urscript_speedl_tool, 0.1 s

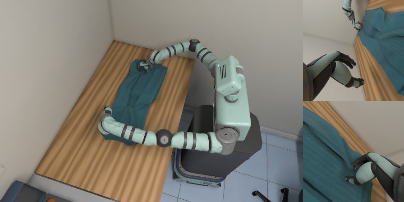R 0 1194 1064, 5 100 -1, -91 5 41, 27, tips 13 22 105, 18 62 105, 3 62 106. L -220 1080 613, -43 86 26, -16 21 -96, 44, tips 13 -11 105, 18 -67 105, 3 -68 106. Base. Camera 2061, 4 83 55, 100 -5 0

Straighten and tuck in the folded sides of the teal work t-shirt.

speedl(in_tool([0.032, -0.020, -0.119, -0.16, -0.17, -0.34]), a=5) # right
rq_move(150) # right
set_thumb([0.000, -0.011, 0.000]) # right
set_index([0.001, 0.013, 0.000]) # right
set_middle([0.001, 0.013, 0.001]) # right
speedl(in_tool([0.000, 0.000, 0.000, 0.00, 0.00, 0.00]), a=5) # left
rq_move(116) # left
set_thumb([0.000, 0.000, 0.000]) # left
set_index([0.000, 0.000, 0.000]) # left
set_middle([0.000, 0.000, 0.000]) # left
set_base([0.000, 0.000, 0.00])
